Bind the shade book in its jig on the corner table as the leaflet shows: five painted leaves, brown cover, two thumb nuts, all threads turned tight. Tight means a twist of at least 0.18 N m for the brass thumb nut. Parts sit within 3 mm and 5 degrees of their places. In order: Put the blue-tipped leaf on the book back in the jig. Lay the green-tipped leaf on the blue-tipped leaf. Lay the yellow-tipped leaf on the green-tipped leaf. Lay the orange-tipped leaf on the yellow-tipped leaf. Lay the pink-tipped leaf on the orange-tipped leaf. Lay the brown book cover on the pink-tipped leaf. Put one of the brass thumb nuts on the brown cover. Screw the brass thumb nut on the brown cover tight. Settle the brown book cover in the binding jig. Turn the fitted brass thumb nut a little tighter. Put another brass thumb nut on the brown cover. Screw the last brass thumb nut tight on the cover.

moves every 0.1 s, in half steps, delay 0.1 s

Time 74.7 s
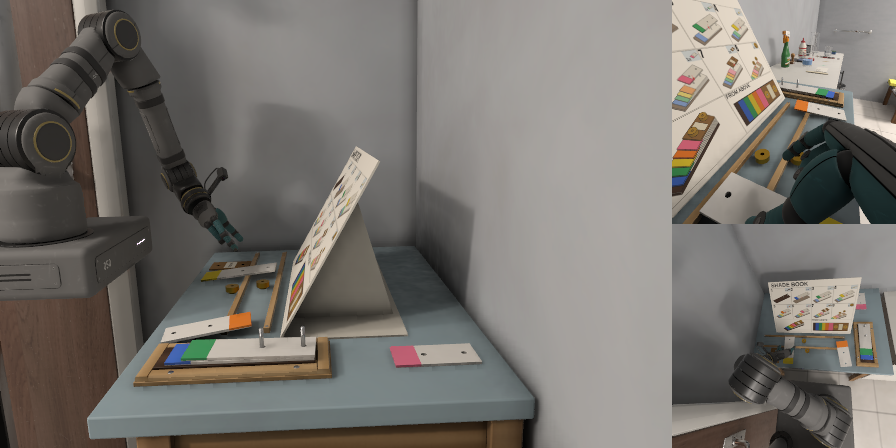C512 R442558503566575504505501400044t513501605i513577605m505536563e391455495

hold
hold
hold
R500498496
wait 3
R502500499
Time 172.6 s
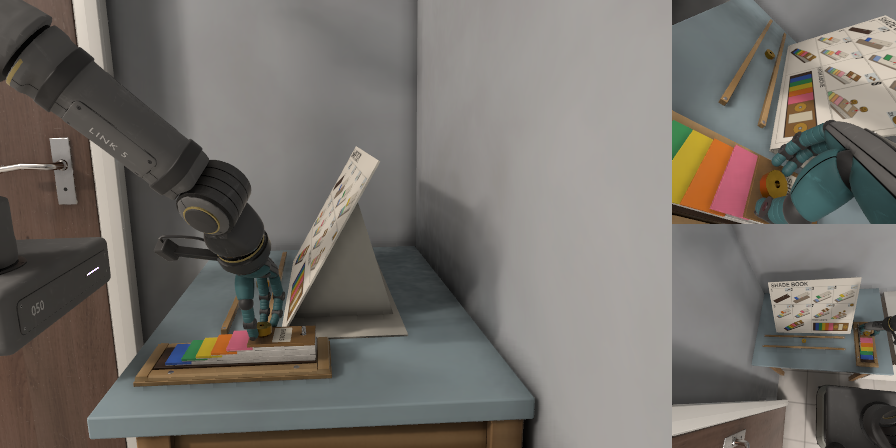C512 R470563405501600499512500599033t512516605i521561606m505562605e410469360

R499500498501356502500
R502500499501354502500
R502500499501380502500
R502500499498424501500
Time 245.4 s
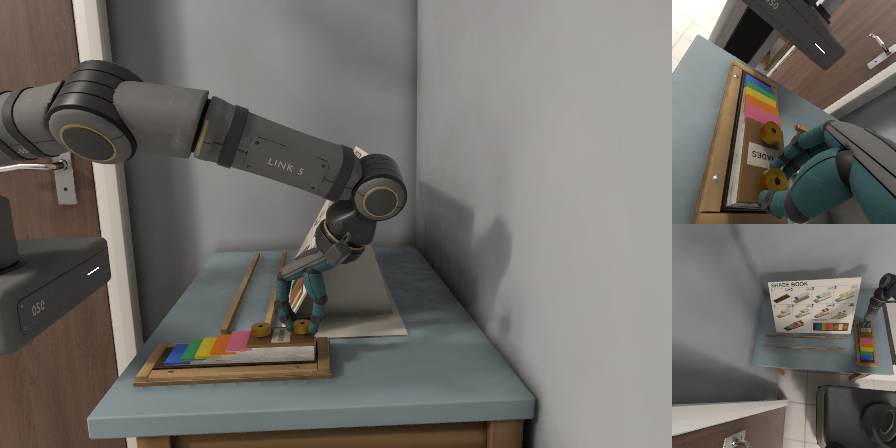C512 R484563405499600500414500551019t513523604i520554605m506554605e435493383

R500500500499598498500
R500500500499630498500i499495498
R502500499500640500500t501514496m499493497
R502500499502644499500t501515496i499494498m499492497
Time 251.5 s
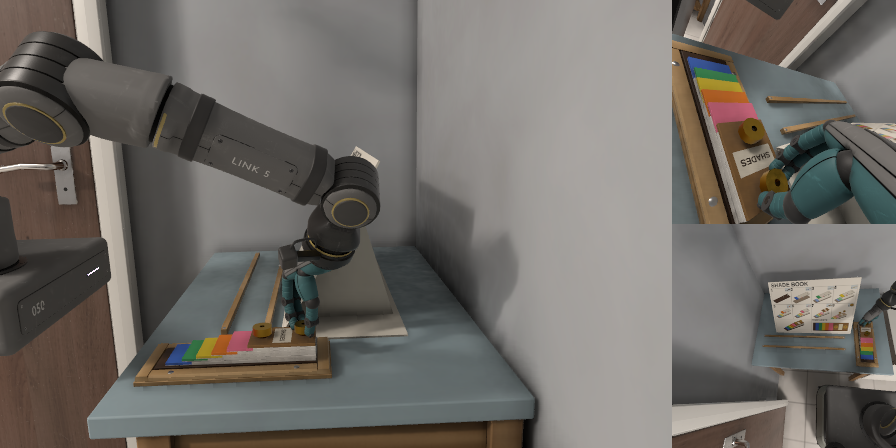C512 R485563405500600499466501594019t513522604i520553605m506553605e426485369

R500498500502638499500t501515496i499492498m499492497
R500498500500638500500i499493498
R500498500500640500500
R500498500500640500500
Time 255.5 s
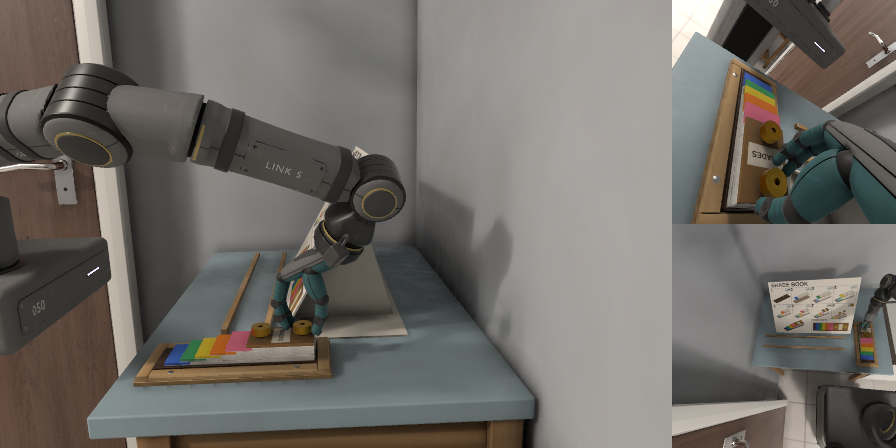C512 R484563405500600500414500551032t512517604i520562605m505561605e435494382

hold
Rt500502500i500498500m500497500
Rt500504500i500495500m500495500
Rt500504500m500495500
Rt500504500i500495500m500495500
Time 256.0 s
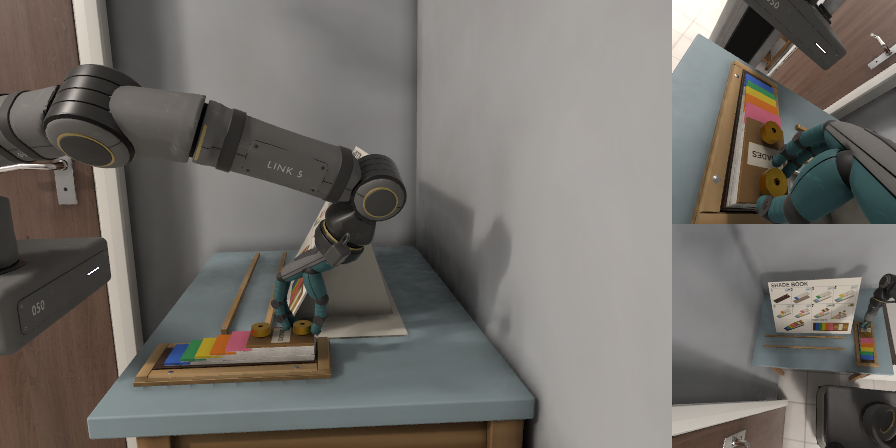C512 R484563405500600500414500551026t513519604i520558605m505557605e435494382

Rt500504500i500495500m500495500
Rt500499500i500495500m500495500
Ri500495500m500494500
Rt500503500i500499500m500498499
Rt501510498i499498499m500497498
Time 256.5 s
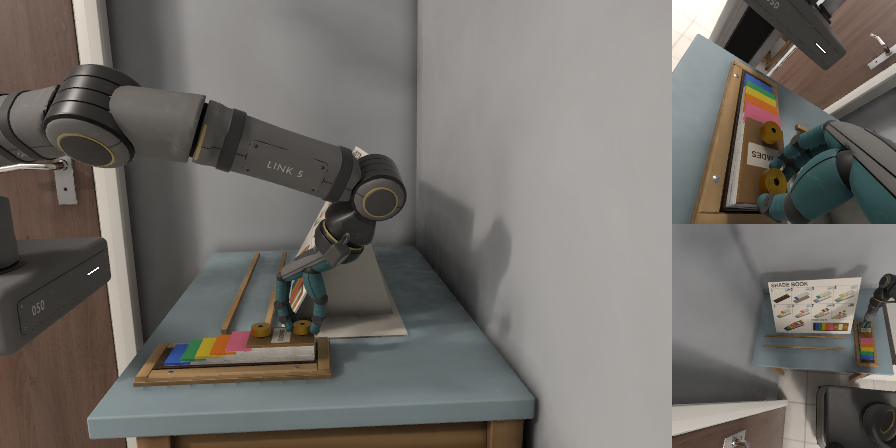C512 R484563405500600500414500551021t512519604i520553605m505552606e435494382

Rt502517496i499496498m500496497
R500500500500506500500t502517495i499495498m500494497
R500500500500542500500i499493498m500493497
R500500500499584498500
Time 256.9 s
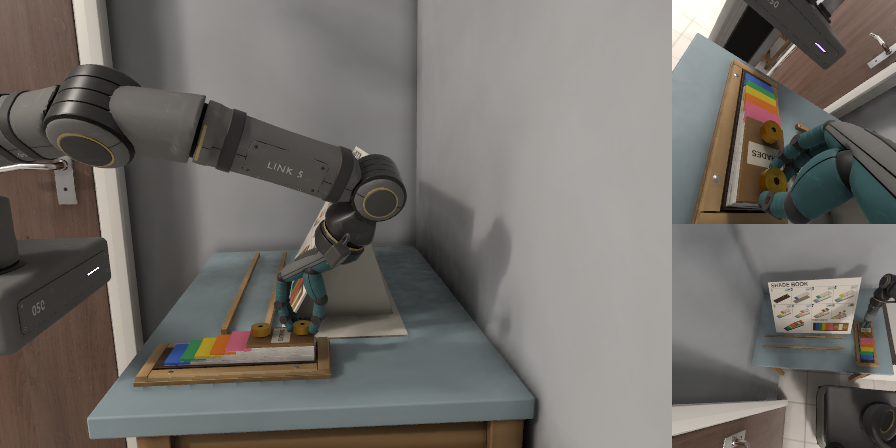C512 R484563405500600500417500555018t513523604i520554605m505553605e434494381

R500500500499618498500t501514496
R500498500502630499500
R500498500502634499500
R500498500502634499500
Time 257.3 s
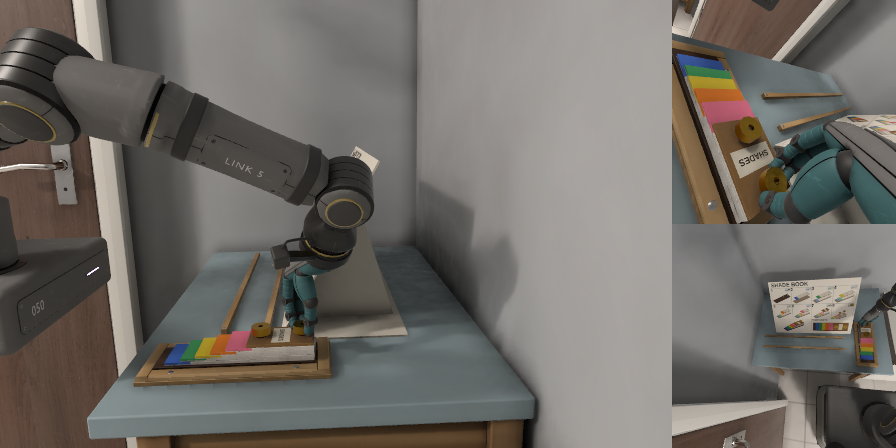C512 R485563405500600499472501596018t512523604i520553605m505552605e425484367

R500500500502634499500
R500500500502632499500
R502500499502632499500
R501500497502632499500
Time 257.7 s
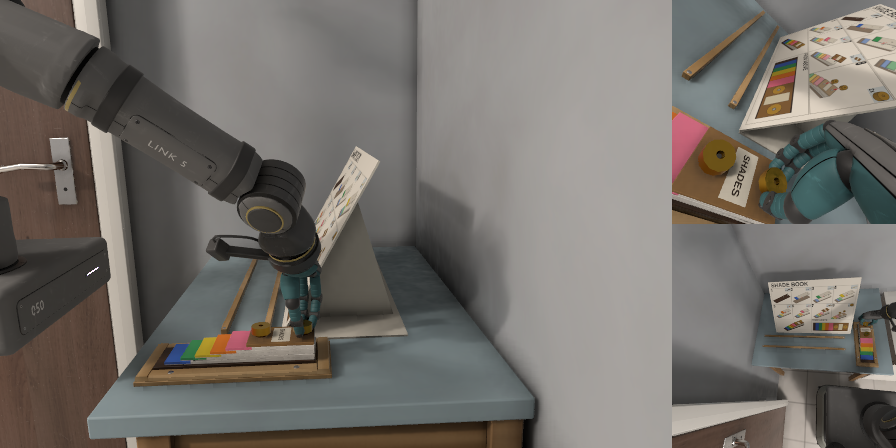C512 R485563405500600499546500589018t512522604i520553605m505552605e414471363

R500500500500634500500
R500502500500632500500t503515496
R500502500500628500500
R500500500500624500500
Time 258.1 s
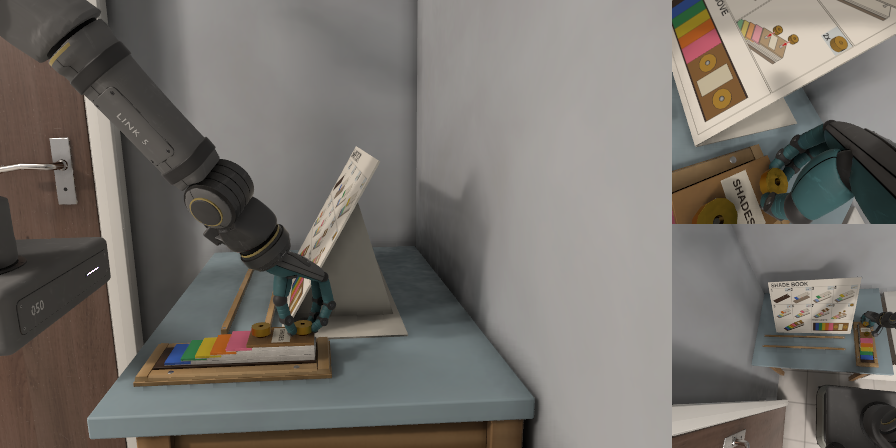C512 R485564405499600500595501532018t511522604i520553605m505552605e414456379

R502498499499618498500e513462675
R502498499497610499500
R502498499497596499500
R503498501497564499500
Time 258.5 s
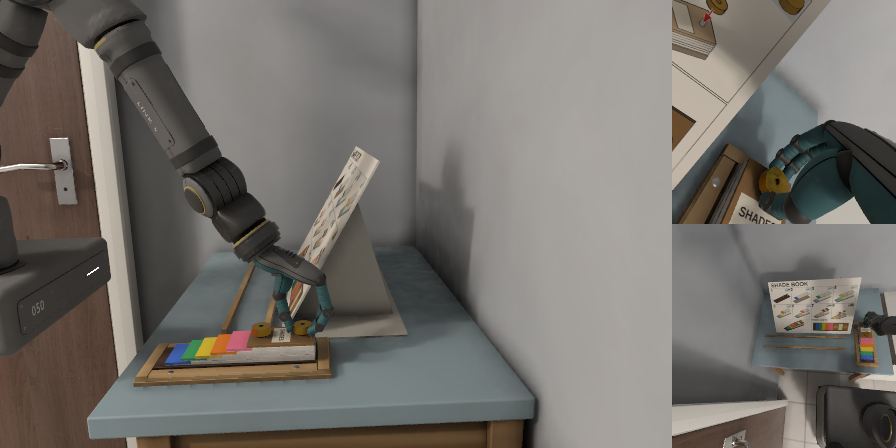C512 R485563405500600501595500468018t512522604i520553605m505552605e415452405

hold
hold
hold
hold
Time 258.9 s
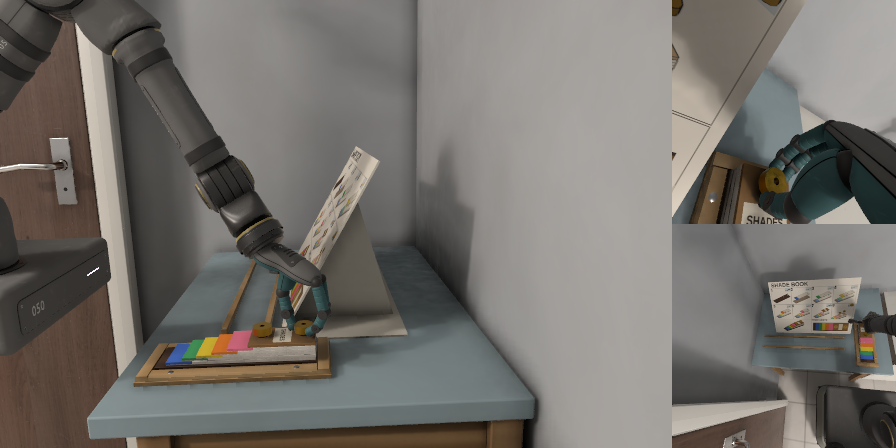C512 R485563405501600500589499455018t512522604i520553605m505552605e415452410

R500500500500494500500t502510498i499496499m500496499
R500500500500484500500t501502500i500499500m500499500
R500500500501454502500t500499500i500501500m500501500e498496445
R501500502501426502500t500499500i500501500m500501500e497498396
R501502502501400502500t499498500i500502500m500502500
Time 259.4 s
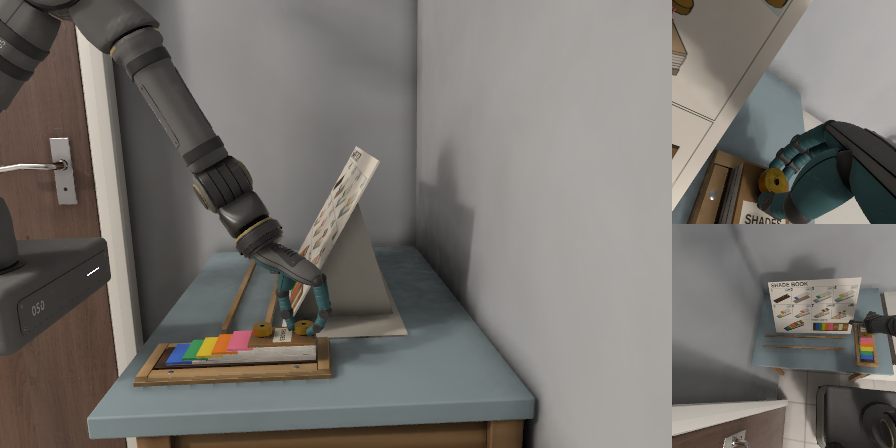C512 R485563405500600500595500468021t513521604i520555605m505553605e415452403

R499500503502384499500t500497500i500502500m500502500
R499498503502374499500t500495500i500506500m500508500
R501496502502368499500t500497500m500508500
R501496497502366499500m500508499e486592351
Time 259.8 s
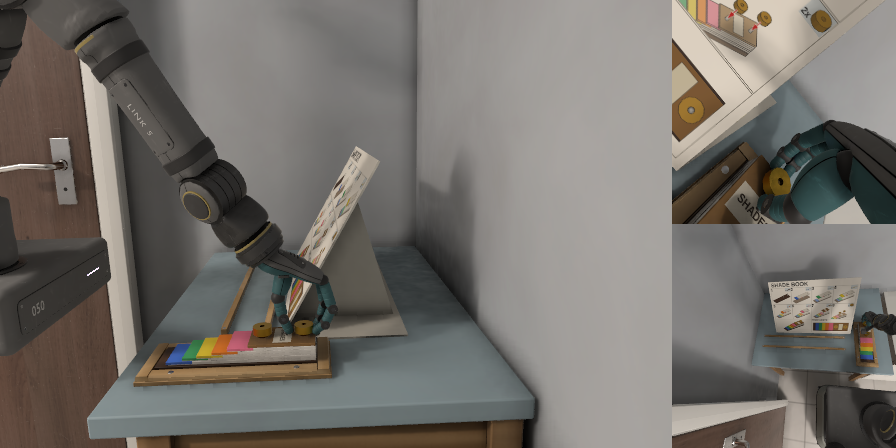C512 R484564406499600499594501533029t512518604i520560606m505559605e413458376

R502496495502364499500m500502500
R502496495502362499500
R501498497502360499500
R499500498503362501500m500499500
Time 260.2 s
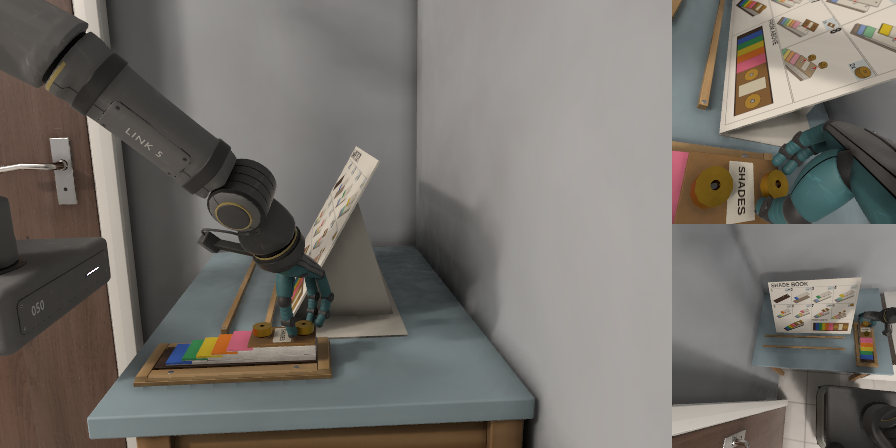C512 R485563405500600499543501590033t512517604i520562606m505563605e415474361

R498502501503362501500
R498502501501362502500
R498502501501362502500
R499500503499378503500
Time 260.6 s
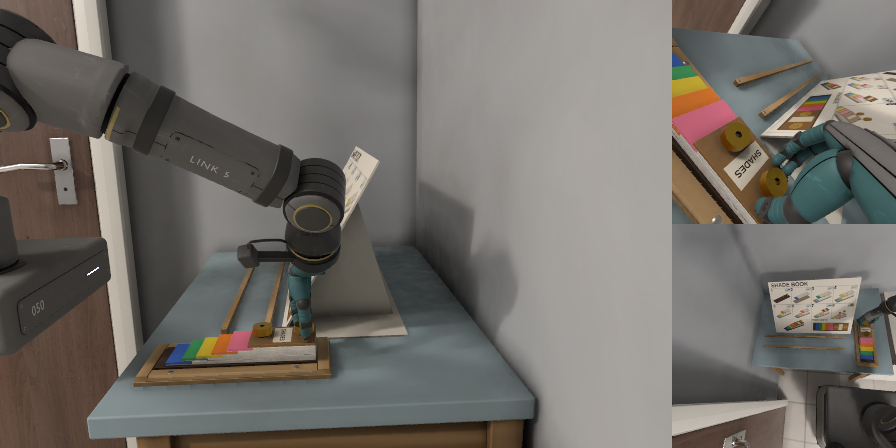C512 R485563405501600500466501594033t512517604i520562606m505562605e427488369

R499500503499420503500
R499498503499460503500
hold
hold
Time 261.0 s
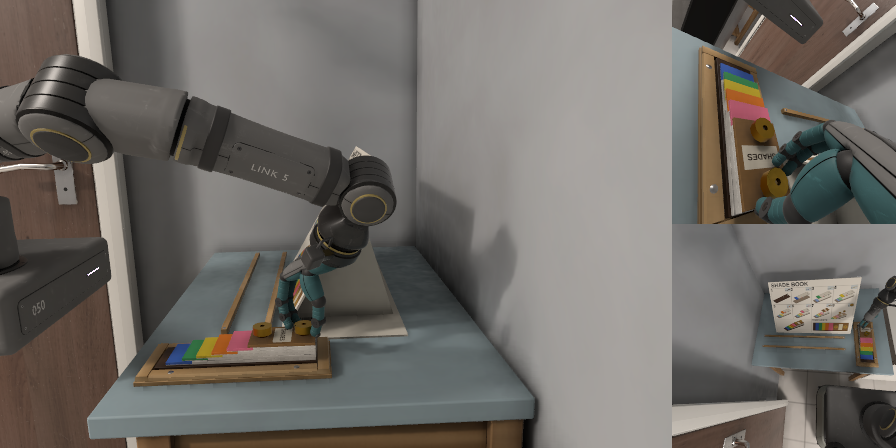C512 R485563405500600500428500570033t512517604i520562606m505562605e432493377

R501500502500500500500
Rt500504500i500495500m500495500
Rt500505500i500494500
Ri500494500m500495500
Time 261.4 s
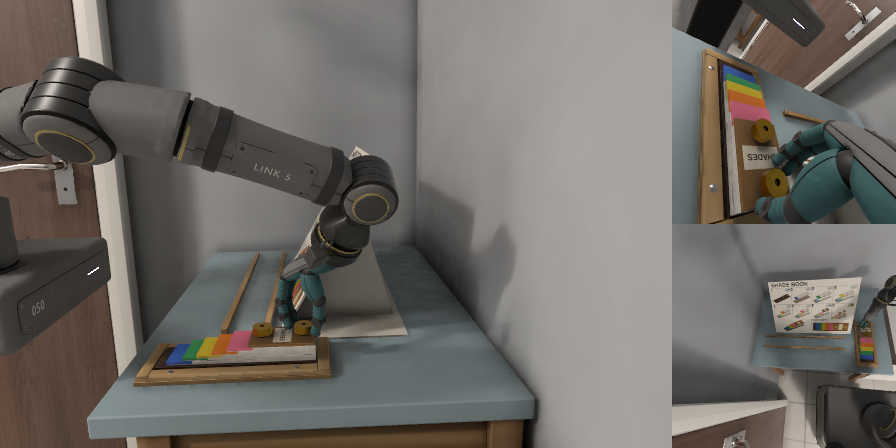C512 R485563405500600500428500569029t512518604i520560606m505560605e432493377

Rt500504500i500494500m500495500
Rt500504500i500494500m500495500
Rt500499500i500494500m500495500
Rt500502499i499497499m500499499
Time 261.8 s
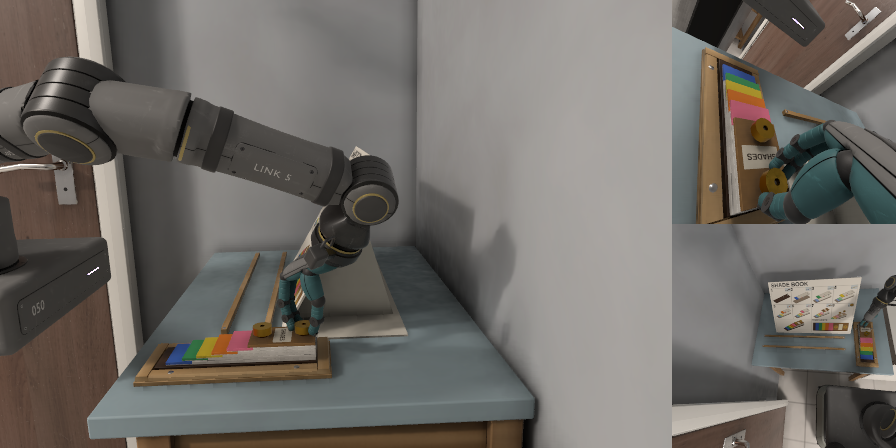C512 R485563405500600500428500569020t512521605i521553606m505555606e432493377

Rt501508498i499496498m500497498
Rt501515496i498494497m500495497
Rt502516496i498492498m500494498
R500498500500518500500t501515496m500493498
R500500500499560498500i499492498
R500500500499604498500t501514496
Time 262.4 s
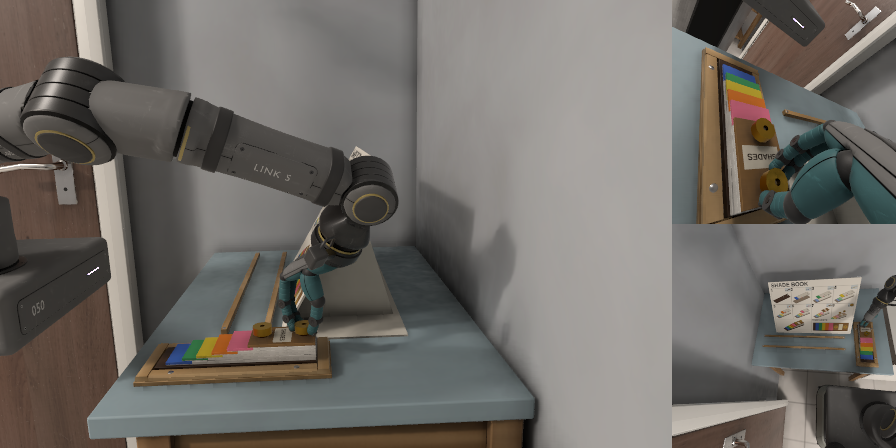C512 R485563405500600500431500572018t513523604i520553606m505554605e431492375

R500500500502632499500
R500498500502642499500
R500498500503644501500
R500500500502646499500
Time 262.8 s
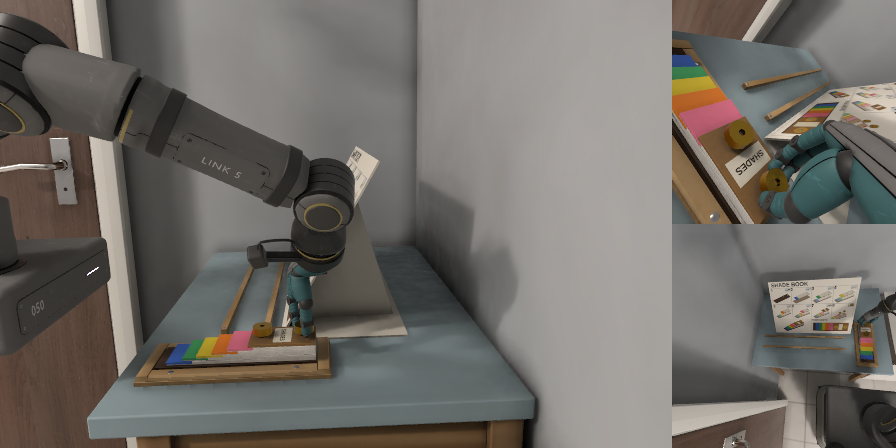C512 R485563405500600499497501600018t512523604i521552606m506554605e419479362

R500500500502646499500
R500500500502644499500
R500502500500644500500
R500502500500640500500
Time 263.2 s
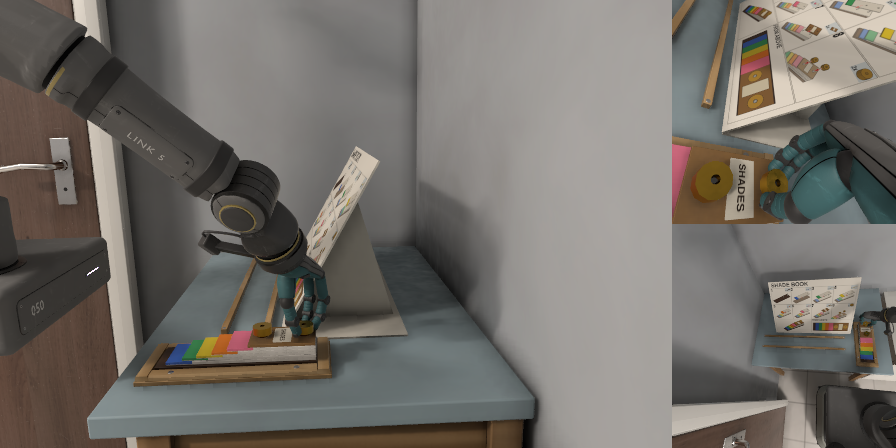C512 R485563405500600500572500569018t511522604i521552605m506554605e412463368

R499502498500632500500t504515496
R501500497499620498500
R501498497499588498500
R501498497497550499500
